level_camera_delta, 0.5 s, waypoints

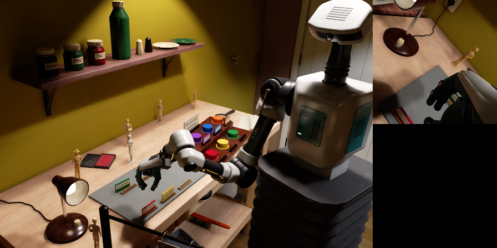R -120 682 945, -7 100 3, -96 -7 26, 17, tips 14 31 124, 24 62 125, 6 62 125, -10 40 66, -22 39 59. Base. Camera 1684, 1 42 91, 100 -2 0

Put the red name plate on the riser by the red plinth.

R500581493500542500500t500500500i500501500m500499500r500500500l500500500 B500500500
